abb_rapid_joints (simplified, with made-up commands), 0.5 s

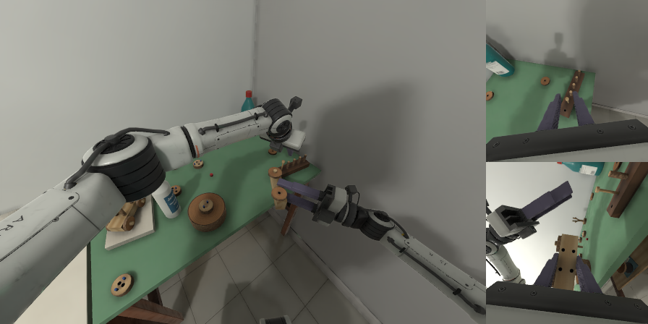R joints -9 49 -14 107 -36 35 -13, 458 -157 846, 55 84 0, 0 -1 -100, 43. L joints 85 -14 -88 51 66 -57 -148, 610 -215 873, 47 -38 -80, -63 -78 0, 30. Torso joints 283. Base. Head -6 43. Camera 153 -8 1257, 73 -7 -68, -10 -100 0
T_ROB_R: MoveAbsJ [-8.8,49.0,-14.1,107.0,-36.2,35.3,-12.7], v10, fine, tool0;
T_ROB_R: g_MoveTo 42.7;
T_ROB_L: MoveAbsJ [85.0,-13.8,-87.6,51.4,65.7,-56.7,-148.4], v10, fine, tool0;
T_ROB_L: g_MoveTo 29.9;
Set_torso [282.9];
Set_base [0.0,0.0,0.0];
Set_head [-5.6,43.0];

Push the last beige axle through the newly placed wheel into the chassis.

T_ROB_R: MoveAbsJ [-8.8,48.9,-14.0,107.0,-36.1,35.4,-12.8], v10, fine, tool0;
T_ROB_R: g_MoveTo 32.7;
T_ROB_L: MoveAbsJ [82.3,-15.0,-87.6,47.4,63.5,-51.8,-151.2], v50, fine, tool0;
